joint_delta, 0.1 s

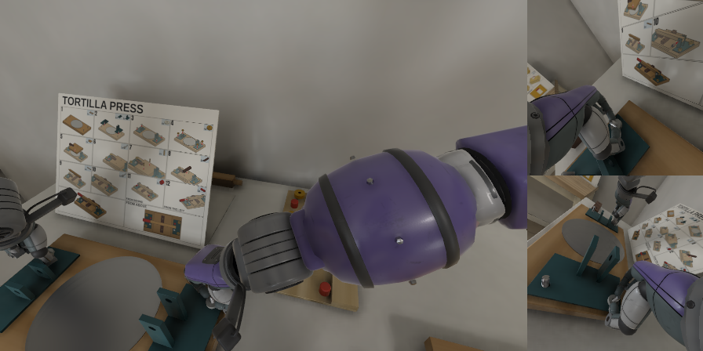R joints 129 7 -116 116 55 -37 59, 353 154 33, 0 0 -100, 32 95 0, 7, tips 18 31 107, 18 61 108, 6 44 65, -10 42 57. L joints 69 102 -65 123 47 -74 110, 348 515 33, 0 -1 -100, -32 -95 1, 8, tips 18 -31 107, 18 -62 108, 6 -45 65, -10 -42 57. Torso joints 410. Base. Camera 178 22 445, 78 20 -59, 25 -97 0

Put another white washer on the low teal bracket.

R499500499500499500500497t500501499i501497499m500500500r500500501 L500500500500500500500497t499499499i501504498m500500500r500500500 B500500500
